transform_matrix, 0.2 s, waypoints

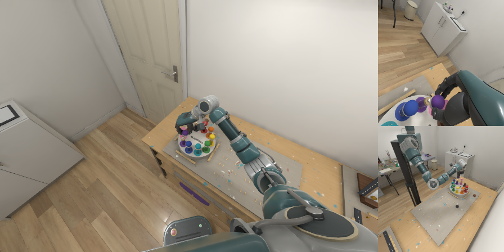R 526 -69 165, 0 -1 -100, 35 94 -1, 24, tips 15 25 124, 24 64 126, 6 64 125, -10 43 56, -22 42 51. Base. Camera 129 -17 715, 61 -12 -78, -19 -98 0
matrix: -0.938 0.346 -0.002 0.526 0.346 0.938 -0.008 -0.069 -0.001 -0.008 -1.000 0.165; gripper: 0.024; thumb: 0.015 0.025 0.124; index: 0.024 0.064 0.126; middle: 0.006 0.064 0.125; ring: -0.010 0.043 0.056; little: -0.022 0.042 0.051
base: 0.000 0.000 0.000

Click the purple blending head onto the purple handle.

matrix: -0.941 0.338 -0.002 0.525 0.338 0.941 0.001 -0.057 0.002 0.001 -1.000 0.142; gripper: 0.008; thumb: 0.016 0.034 0.122; index: 0.023 0.059 0.125; middle: 0.006 0.059 0.124; ring: -0.010 0.044 0.056
